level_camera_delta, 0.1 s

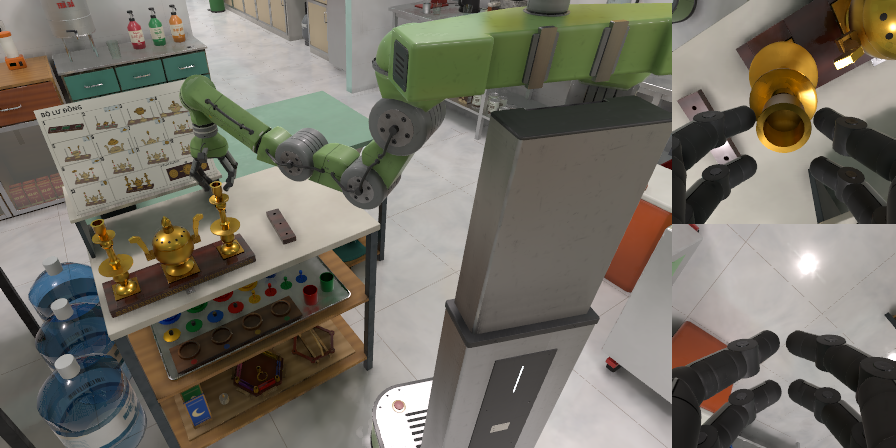R 712 695 1199, 6 97 24, -97 0 23, 3, tips 19 -10 146, 18 10 146, -18 10 147, -18 -10 147. L -342 648 1039, 0 100 0, -100 0 -1, 36, tips 18 26 147, 18 -26 147, -18 -26 147, -18 26 147. Base. Camera 901, -2 61 79, 100 3 0

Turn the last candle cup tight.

R500500500500500500501t500500500i500500500m500500500r500500500 L491499498500438500501t500501500i500499500m500500500r500499500 B500500500
